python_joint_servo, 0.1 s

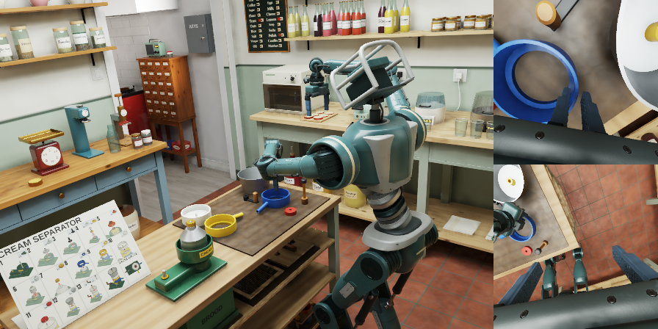R joints 138 33 -119 80 -52 98 -140, 476 -203 397, 0 0 -100, 0 -100 0, 110. L joints 74 4 -77 54 -109 89 -89, 562 16 62, 0 -1 -100, 67 -74 1, 18. Torso joints 384. Base. Camera -813 1235 870, 74 -57 -35, -63 -77 -10
right.servo_j([2.403, 0.568, -2.069, 1.399, -0.908, 1.705, -2.443])
right.gripper.move(0.110)
left.servo_j([1.291, 0.069, -1.348, 0.949, -1.911, 1.561, -1.560])
left.gripper.move(0.018)
torso.move(0.384)
base.move(0.000, 0.000, 0.000)

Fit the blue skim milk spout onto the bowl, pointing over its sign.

left.servo_j([1.278, 0.064, -1.355, 0.938, -1.917, 1.543, -1.566])
